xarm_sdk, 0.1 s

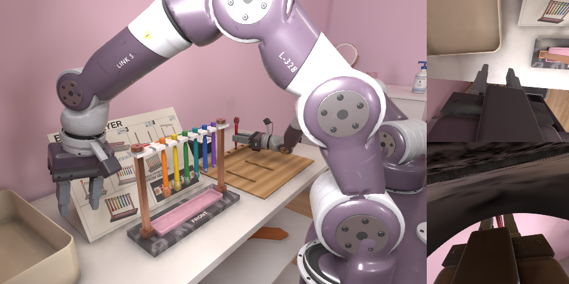R 683 -365 82, 97 25 0, -25 97 0, 26. L 467 410 205, 24 12 -96, -16 -97 -16, 42. Base. Camera -13 567 486, 63 -70 -35, -75 -67 -1
right.set_servo_cartesian([683.3, -365.1, 82.1, -89.6, 89.8, -75.4])
right.set_gripper_position(236)
left.set_servo_cartesian([467.4, 409.7, 204.6, -170.6, -12.3, -11.2])
left.set_gripper_position(381)
base.move(0.0, 0.0, 0.0)

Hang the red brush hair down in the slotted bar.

right.set_servo_cartesian([684.9, -364.5, 82.1, -115.4, 89.9, -101.3])
left.set_servo_cartesian([467.4, 409.4, 204.7, -170.5, -12.4, -11.2])
base.move(-0.2, 0.0, 0.0)
